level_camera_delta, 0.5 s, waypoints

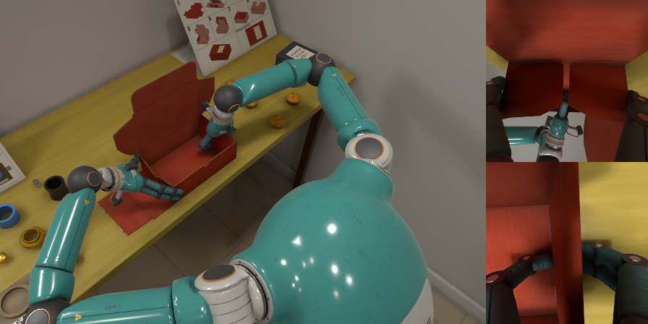R -41 879 789, -15 97 21, 71 -4 71, 22, tips 0 -25 129, 12 14 131, -12 15 131. L -189 842 625, 56 62 56, -70 -1 71, 126, tips 0 85 140, 12 -85 141, -12 -88 138. Base. Camera 883, 4 78 63, 100 -5 0

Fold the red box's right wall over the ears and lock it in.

R500501500500500500478t500519491i500485491m500485492 L500502499499500500500t500492504i500507504m500505503 B500500500
